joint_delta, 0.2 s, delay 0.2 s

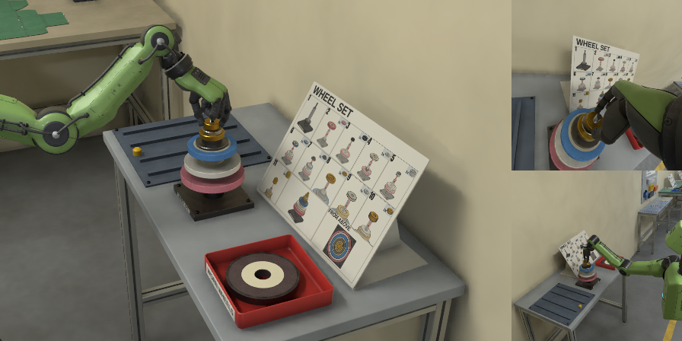R joints 57 32 71 -98 41, 640 -488 204, 12 7 -99, 48 -88 0, 16, tips 7 25 123, 17 69 125, 7 45 62, -10 43 56. Torso joints 628. Base. Camera -304 -1609 930, 60 62 -50, 73 -69 2

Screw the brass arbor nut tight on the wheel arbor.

R497502505496506488t499499500i500500500m500500500r500499500 B500500500
